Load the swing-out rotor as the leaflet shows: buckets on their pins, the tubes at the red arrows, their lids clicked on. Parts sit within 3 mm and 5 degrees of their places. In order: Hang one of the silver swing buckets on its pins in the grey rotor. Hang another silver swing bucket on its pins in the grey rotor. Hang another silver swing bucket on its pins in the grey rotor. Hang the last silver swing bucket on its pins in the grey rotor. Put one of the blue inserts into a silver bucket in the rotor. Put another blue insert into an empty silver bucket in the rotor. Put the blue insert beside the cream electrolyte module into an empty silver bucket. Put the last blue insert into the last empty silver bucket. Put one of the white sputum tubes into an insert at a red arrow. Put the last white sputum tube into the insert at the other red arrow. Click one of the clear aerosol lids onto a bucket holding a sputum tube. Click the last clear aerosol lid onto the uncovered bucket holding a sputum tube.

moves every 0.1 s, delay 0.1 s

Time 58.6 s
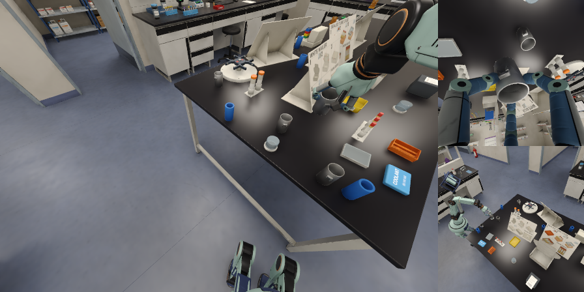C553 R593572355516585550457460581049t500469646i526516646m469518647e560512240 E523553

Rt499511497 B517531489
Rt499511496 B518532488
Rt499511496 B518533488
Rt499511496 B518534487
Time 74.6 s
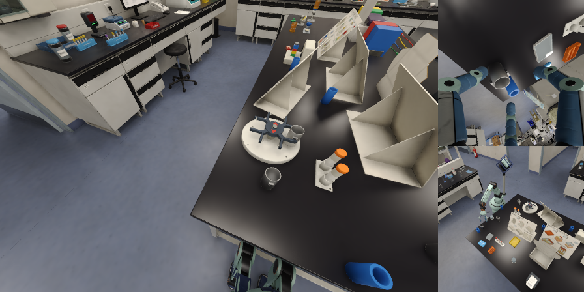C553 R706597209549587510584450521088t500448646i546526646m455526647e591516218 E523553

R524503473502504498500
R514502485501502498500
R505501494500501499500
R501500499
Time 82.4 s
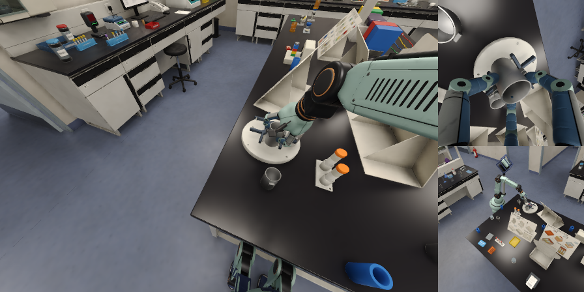C553 R554594338492591541495459591050t500469645i530519646m473517646e555508230 E523553

hold
R500509500500496500500
R501519501500493500500
R502523503500494500500
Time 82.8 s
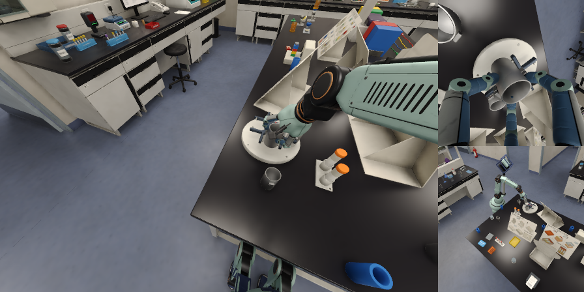C553 R554597338491591541491458591050t500469645i530519646m473517646e556508230 E523553

R503523505
R503522506
R503520506t500515495
R502516503
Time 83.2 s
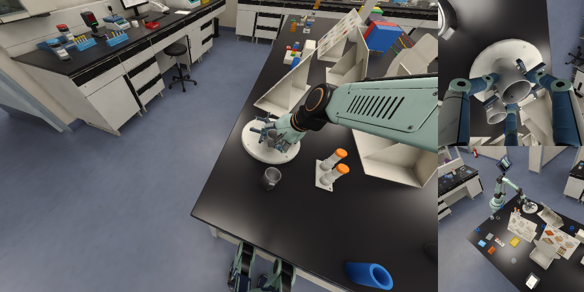C553 R555607340489591540488459590050t500469645i530519646m473517646e556510236 E523553

R500511501
R500508500501500500500
R500508499
R500505499
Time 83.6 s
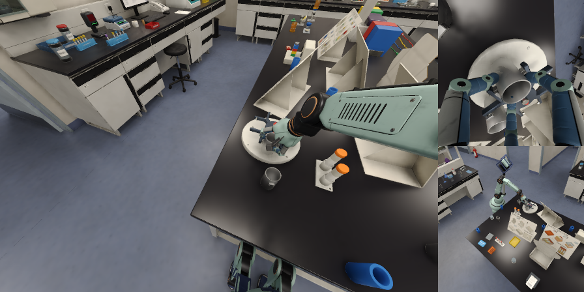C553 R555612341489591541488458590050t500469645i530519646m473517646e557512240 E523553

R500501500
Rt501514496m528491489
hold
Rt500511497i477490491m520492493
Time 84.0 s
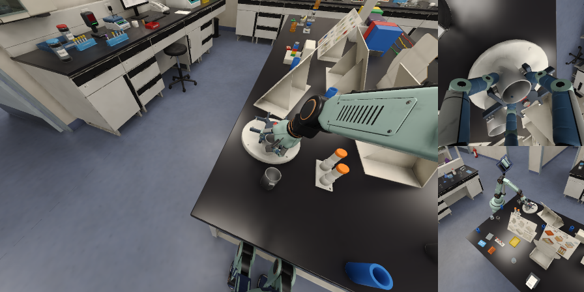C553 R555613340489591541488458590050t500469646i530519646m473517646e557512240 E523553

Rt500504499i492496498m508497498
Rt500499500i501501500m499500500
Rt500497500i503502500m498502500
Rt500495500i504503500m496502500
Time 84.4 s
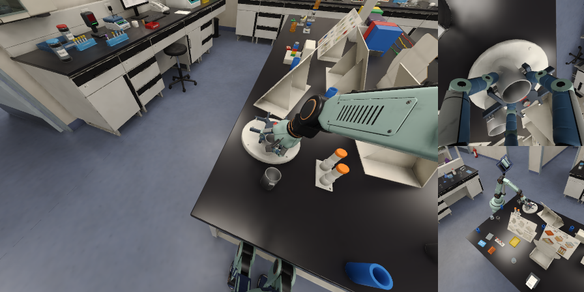C553 R555613340489591541488458590053t500467646i532519646m471517646e557512240 E523553

Rt500481500i515508500m484509500
Ri513507500
Ri509504500m488506500
Rt500496500
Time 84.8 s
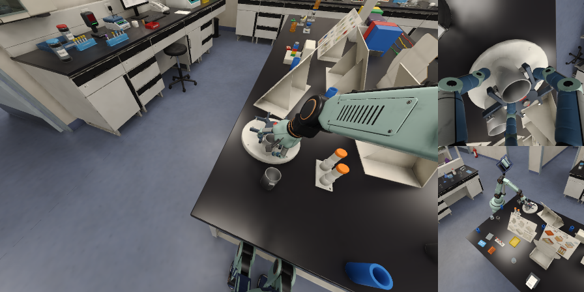C553 R555613341489591541488458590084t500450646i544526647m458525647e557512240 E523553

hold
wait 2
R500498500
R500487500
R501474499
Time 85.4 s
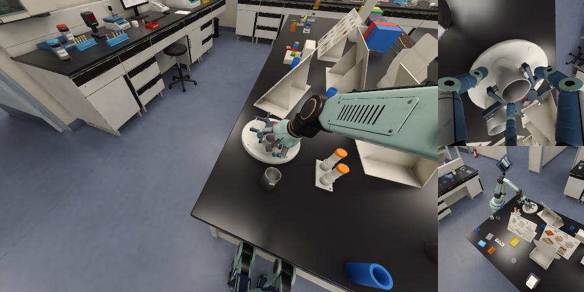C553 R555612340489591541488458590088t500448646i545526647m455526647e557512240 E523553

R509464492499502500500
R519460484499506499500
R533471472500510496500
R544486463501514494500
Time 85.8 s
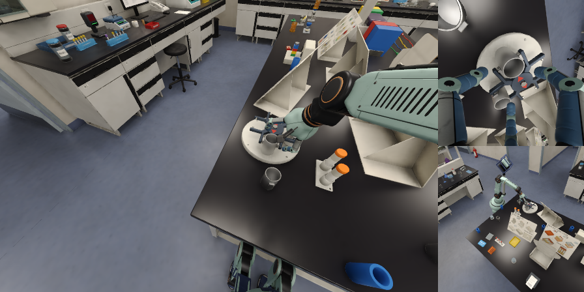C553 R561596335493591541493458591088t500448646i545526647m455526647e556509231 E523553

R549496458501517494500
R549501458501518495500
R551502457501519496500
R551503457500520497500
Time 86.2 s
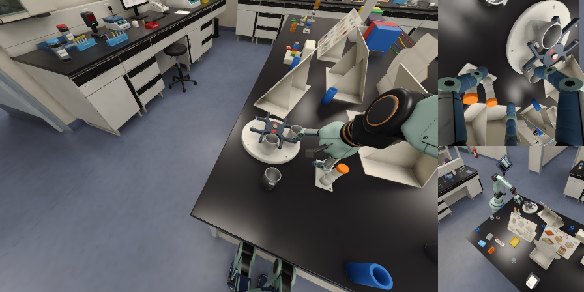C553 R583594317510590543513456589088t500448646i545526647m455526647e553505215 E523553

R550503457499521499500
R551503457499522501500
R551503458500522502500
R550503458500521502500
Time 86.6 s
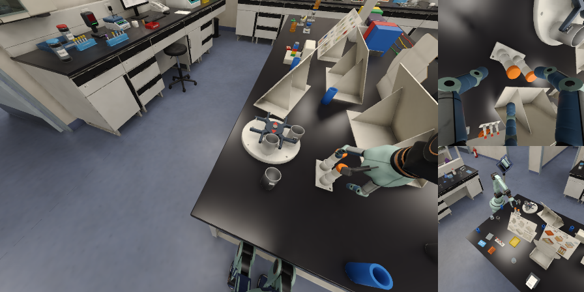C553 R605595298522590538540456580088t500448646i545526647m455526647e546505209 E523553

R550503458500521501500
R551503458500522500500
R552503457499521500500
R552503457499520499500
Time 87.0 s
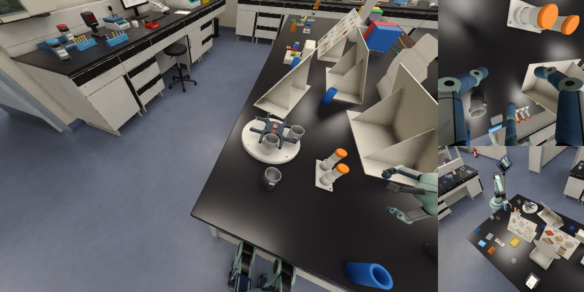C553 R627596279530590531564456563088t500448646i545526647m455526647e543505213 E523553

R551503457500519498500
R551504457500518497500
R549503459501515496500
R547503462501513496500
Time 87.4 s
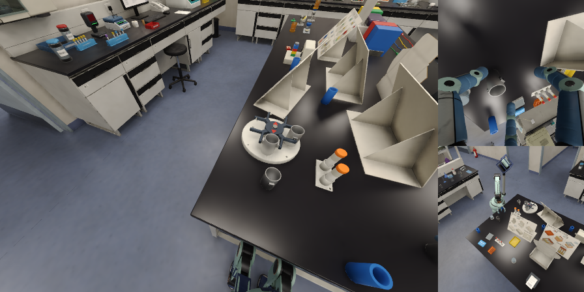C553 R650597260539589523578455544088t500448646i545526647m455526647e549506220 E523553

R536502470501509497500
R524502479501506497500
R512502489500503498500
hold
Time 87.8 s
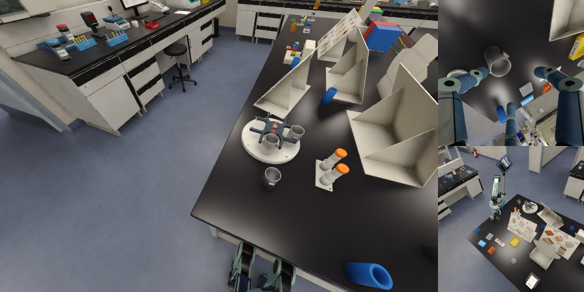C553 R663598249545587520580451534088t500448646i545526647m455526647e557507224 E523553

hold
hold
R503505501498492503500t500505500i496497500m504497500
R506512502495483506500
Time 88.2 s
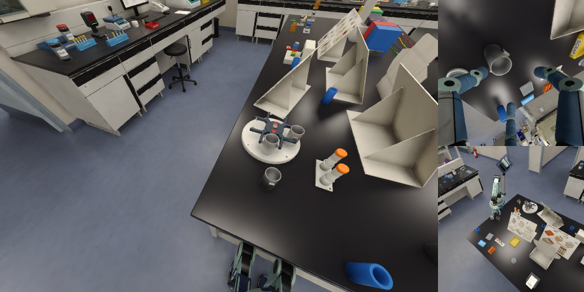C553 R664598249544587520580451535088t500448646i545526647m455526647e558507224 E523553

R506519501495478507500t500505500i496497500m504498500
R503524500496477507500t500505500i496498500m505498500
R501529500498485504500i495498500m504498500
R501531500t500506499i492496499m508496499
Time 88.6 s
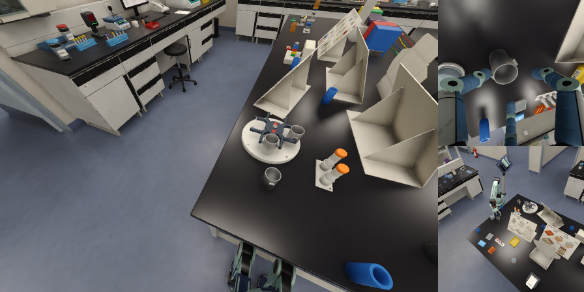C553 R665608249528593525569462562075t500455646i540523647m460523647e569509226 E523553

R499526500t500501500i498499500m502499500
R499517500t500508499i491495498m509494498
R500509500t500499501i502501501m498501501
hold
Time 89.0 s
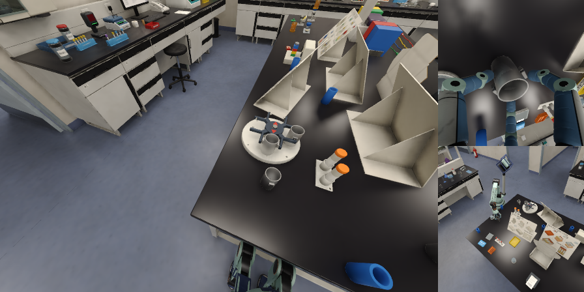C553 R665618249528593525568463563061t500461646i533519646m467519646e576511227 E523553

hold
Ri502501500m498501500
Rt500505500i495497500m505497500
Ri495497500m505497500
Rt500505500
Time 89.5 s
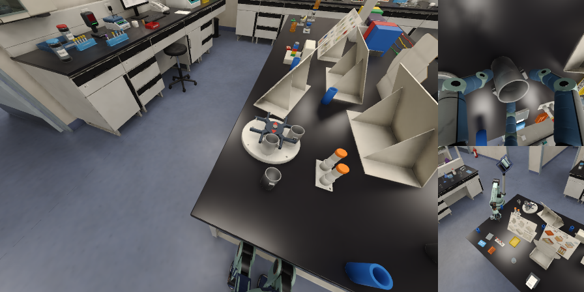C553 R665618249528593525568463563068t500458647i536521647m464521647e576512227 E523553

Rt500506500i495497500m505497500
Rt500506500i495497500m505497500
Rt500501500i499500500m505497500
Rm505497499
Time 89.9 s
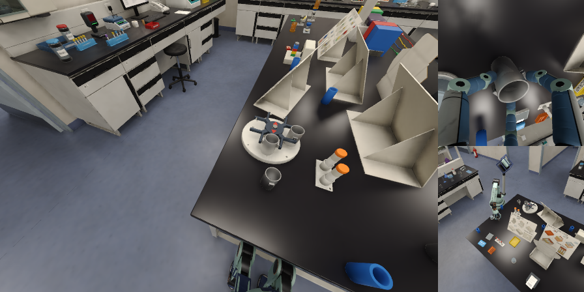C553 R665618249528593525568462563055t500465647i532519647m470517647e576512227 E523553

Rt500507498i493495498m506496498
Rt500516495i482489493m516491494
Rt500524491i473483487m524486488
R500499500t500524491i472482487m527485487
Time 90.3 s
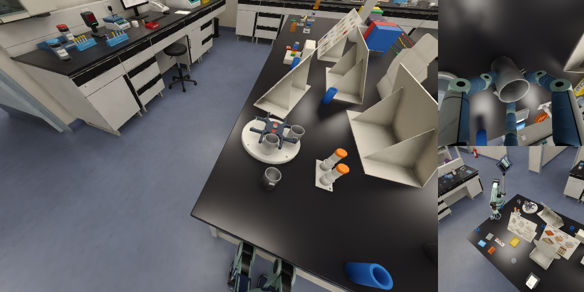C553 R665618249528593525568462563051t500466647i530518647m472516647e576512227 E523553

R500493500m526485487
R500485500
R500482500
R500484500i473482486
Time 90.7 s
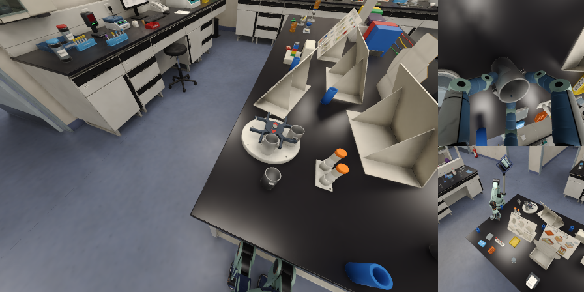C553 R665615249528593525568463563049t500467646i529518647m474515646e574511226 E523553

R500491500
hold
hold
R500487500499499500500
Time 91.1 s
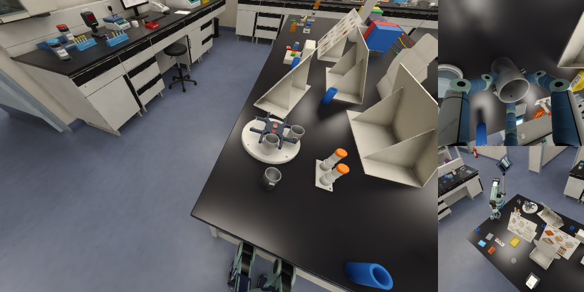C553 R665610249528593525568463563049t500467646i530518647m474515646e572510226 E523553

R498473503499498500500
R493459510499497498500
R487452519498495495500
R478455531497494493500
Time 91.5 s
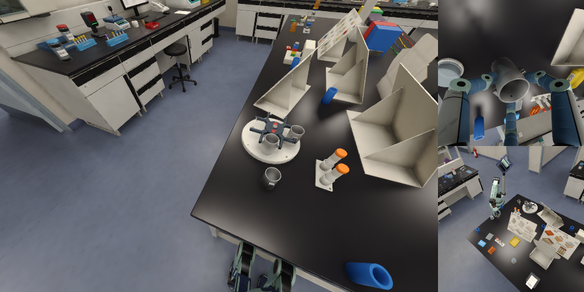C553 R664600251528593525566463565049t500467646i530518647m474515646e566509225 E523553

R471464541498493492500
R467476548500492493500
R466485550502491495500
R464490553502490497500i473481486
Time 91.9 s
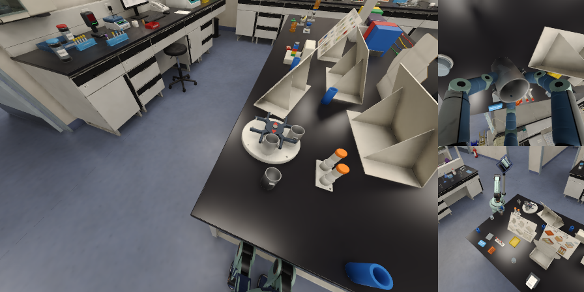C553 R653584268536590525554458573049t500467646i530518647m474515646e552506222 E523553

R464492552502489499500
R464493552503488501500
R465493552503488501500
R464494553502488501500
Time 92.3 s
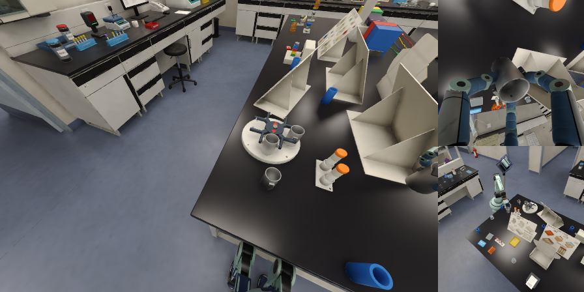C553 R636580291534588533541454579049t500467646i530518647m474515646e549505218 E523553

R464493554502488500500
R464493554503487500500
R464494553502487500500
R464494553502488500500
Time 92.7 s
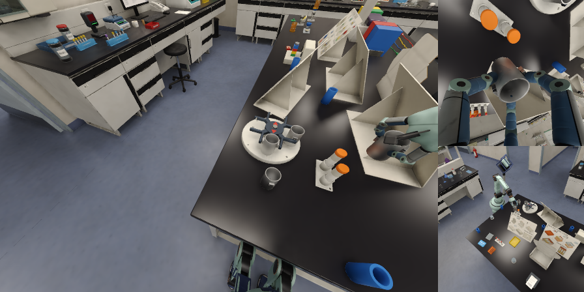C553 R621576315528587541526452584049t500467646i530518647m474515646e553506220 E523553

R464494554502488500500
R465494553502488500500
R465494553502488500500
R464494554501488500500
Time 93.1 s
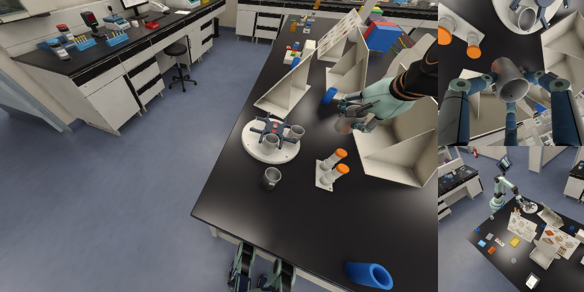C553 R605573338521586547511451586049t500467646i530518647m474515646e558508230 E523553

R465494553500489501500
R465496554498489504500
R466500553495489506500
R468510550493490507500i473480486m524485488
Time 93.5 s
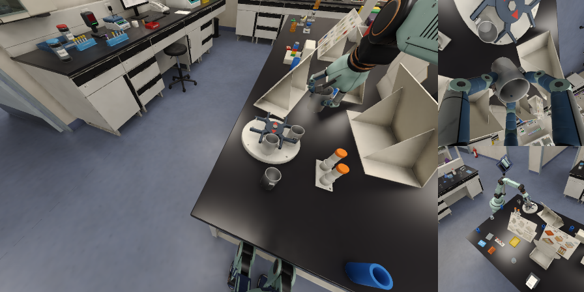C553 R589571362511587548497452588049t500467646i530517647m474515646e561516248 E523553

R471521546493491508500
R478535536494492507500
R485544525495492506500
R492539513498495504500
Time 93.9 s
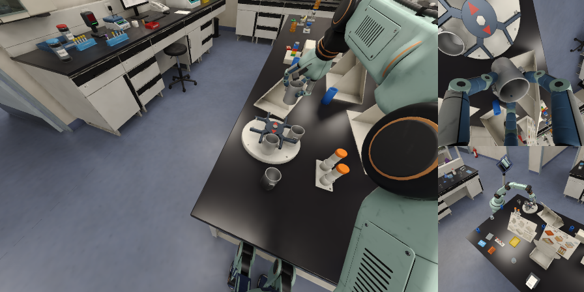C553 R576580381496592538490462592049t500467646i530517647m474515646e563535273 E523553

R498527504500497502500
R500513500
hold
hold
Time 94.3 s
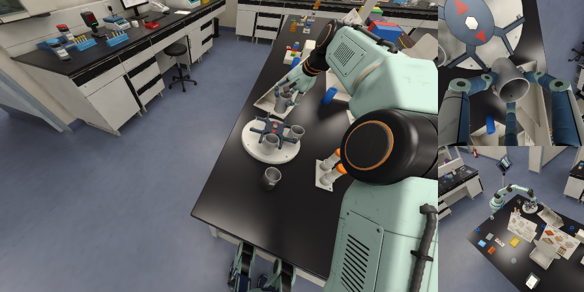C553 R573593385490593535486464592049t500467646i530517647m474515646e564540277 E523553

hold
R500509499499501500500
R500519498
R499523496
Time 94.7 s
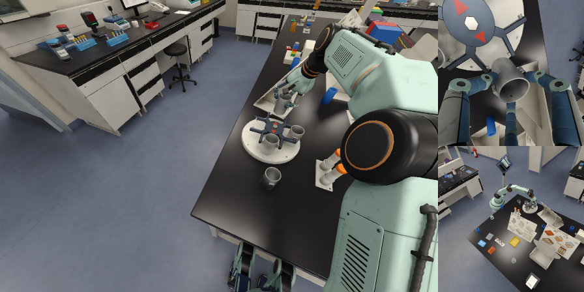C553 R573596384490593534486464592049t500467646i530517647m474515646e564540277 E523553

R498522493
R497523492
R497521493
R499516496m523485489
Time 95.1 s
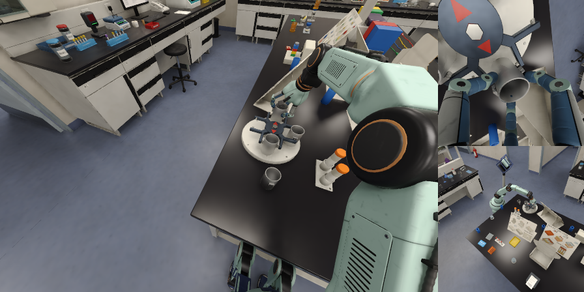C553 R572606382490593535486464592049t500467646i530517647m474515646e563538275 E523553

R500511499
R500510500
R500508500
R500505499
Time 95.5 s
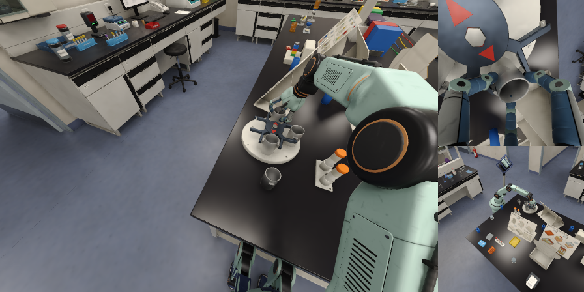C553 R572611381490593535487464592049t500467646i529518647m474515646e563538275 E523553

hold
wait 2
R499500499t500512497i486489495m512493496
Rt500501500i499500500m501500500
Rt500498500i502501500m498501500
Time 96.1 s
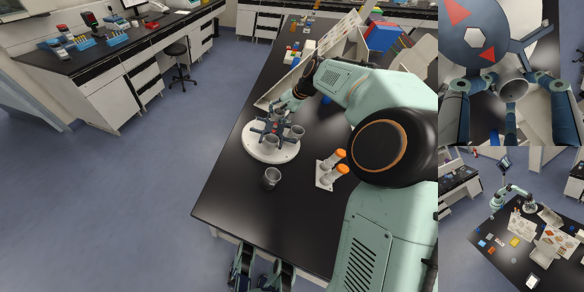C553 R572612381491593535487464592049t500467646i529518647m473515646e563538275 E523553

Rt500496500i504502500m497502500
Rt500490500i509504500m490506500
Rt500483500i515508500m482511500
Rt500486500i512506500m485509500
